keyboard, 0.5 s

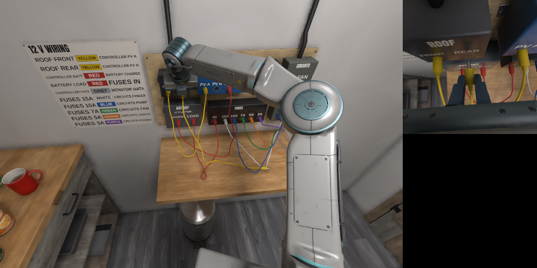R -75 376 628, -6 86 50, 99 0 11, 15. Base. Head 15 43. Camera 1577, 0 68 73, 100 0 0

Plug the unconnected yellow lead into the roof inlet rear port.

> a2 f1 w18 x15
